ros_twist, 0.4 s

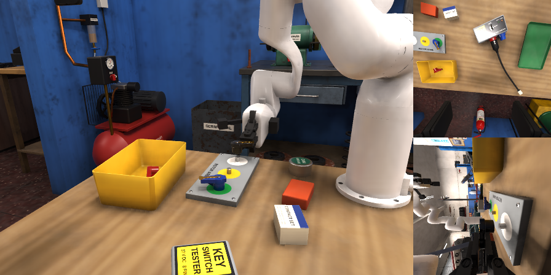R 309 -427 57, 10 99 -8, -1 -8 -100, 9. L 462 -17 339, 0 0 -100, 0 100 0, 89. Camera 227 232 290, 26 -91 -33, -96 -26 -3

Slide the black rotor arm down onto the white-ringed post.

right_twist: {linear: {x: 0.002, y: 0.001, z: -0.004}, angular: {x: 0.00, y: 0.00, z: 0.00}}
right_gripper: {position: 0.000}
left_twist: {linear: {x: 0.000, y: 0.001, z: 0.000}, angular: {x: 0.00, y: 0.00, z: 0.00}}
left_gripper: {position: 0.089}
